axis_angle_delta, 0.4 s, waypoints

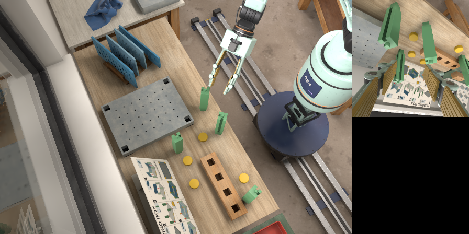R 607 -120 293, 57 39 -73, -48 87 8, 64. Camera 1060 443 1545, -15 -37 -92, -90 43 -3

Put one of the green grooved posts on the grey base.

position: 1.3 7.6 -2.5; rotation: -0.01 -0.37 0.93 19.6
